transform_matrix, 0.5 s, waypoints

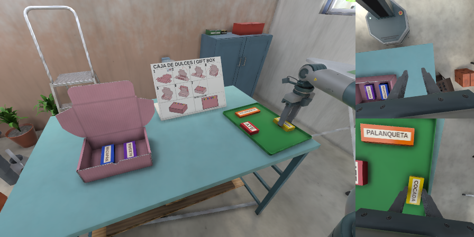R 510 -762 831, 0 0 -100, -3 -100 0, 44. L 469 302 977, 0 0 -100, 0 100 0, 44. Base. Head -21 37. Camera 133 -31 1318, 74 -28 -61, -35 -94 0
right matrix: 0.999 -0.035 0.003 0.510 -0.035 -0.999 -0.004 -0.762 0.003 0.004 -1.000 0.831; gripper: 0.044
left matrix: -1.000 0.002 -0.004 0.469 0.002 1.000 0.002 0.302 0.004 0.002 -1.000 0.977; gripper: 0.044
base: 0.000 0.000 0.000
head: -0.360 0.650

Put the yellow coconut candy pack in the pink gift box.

right matrix: 0.956 0.294 -0.001 0.517 0.294 -0.956 0.002 -0.686 0.000 -0.002 -1.000 0.897; gripper: 0.034
left matrix: -1.000 0.002 -0.004 0.469 0.002 1.000 0.001 0.302 0.004 0.001 -1.000 0.977
